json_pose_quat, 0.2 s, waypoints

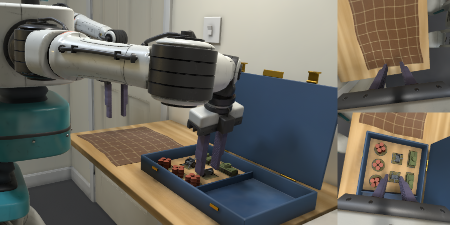R 425 -264 38, 8 25 -97, 99 8 10, 39. L 366 209 72, 0 0 -100, -100 -6 0, 44. Base. Camera -63 -913 364, 48 84 -23, 87 -49 3
{"right": {"position": [0.425, -0.264, 0.038], "rotation": [0.056, -0.668, -0.733, -0.118], "gripper": 0.039}, "left": {"position": [0.366, 0.209, 0.072], "rotation": [0.000, 0.726, -0.687, 0.001], "gripper": 0.044}, "base": [0.000, 0.000, 0.000]}

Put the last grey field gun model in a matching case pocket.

{"right": {"position": [0.425, -0.265, 0.037], "rotation": [0.057, -0.668, -0.733, -0.116]}, "left": {"position": [0.366, 0.208, 0.071]}}
